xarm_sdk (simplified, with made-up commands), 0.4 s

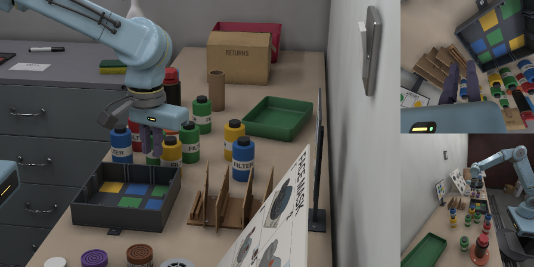R 596 -49 169, 0 0 -100, -94 34 0, 14. Camera 864 -1003 643, -16 90 -41, 99 17 -1
arm.set_servo_cartesian([596.0, -49.3, 168.7, -179.9, 0.0, -109.8])
arm.set_gripper_position(166)

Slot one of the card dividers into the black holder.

arm.set_servo_cartesian([647.8, -0.3, 123.7, -179.5, 0.0, -91.6])
